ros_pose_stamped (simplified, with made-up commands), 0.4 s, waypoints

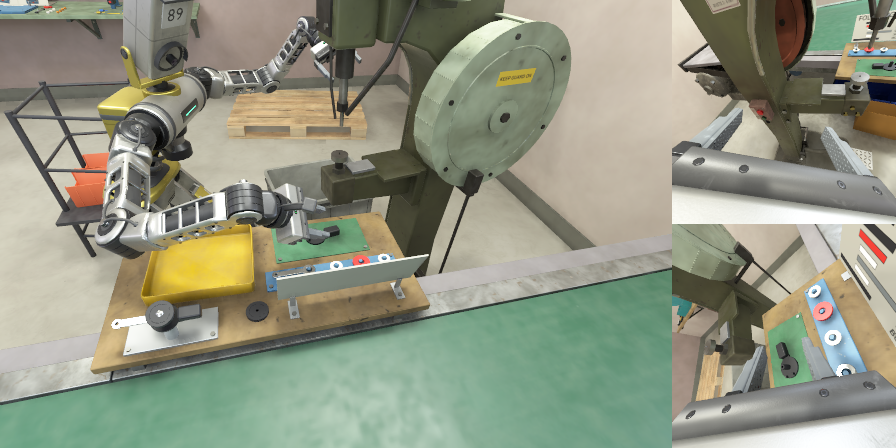R 548 -403 929, 60 53 -60, 24 -83 -50, 50. L 563 257 1062, 68 -55 -48, -73 -54 -42, 110. Base. Camera 597 -983 1426, -2 76 -65, 100 6 4
right_pose: {position: {x: 0.5480, y: -0.4030, z: 0.9295}, orientation: {x: -0.894, y: -0.026, z: -0.343, w: 0.287}}
right_gripper: {position: 0.0496}
left_pose: {position: {x: 0.5633, y: 0.2567, z: 1.0616}, orientation: {x: 0.713, y: -0.479, z: 0.509, w: 0.047}}
left_gripper: {position: 0.1100}
base: {forward: 0.0000, left: 0.0000, turn_left: 0.000}

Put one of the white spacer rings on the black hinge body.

right_pose: {position: {x: 0.5734, y: -0.4152, z: 0.8929}, orientation: {x: -0.960, y: -0.034, z: -0.262, w: 0.092}}
right_gripper: {position: 0.0480}
base: {forward: -0.0001, left: 0.0000, turn_left: 0.000}
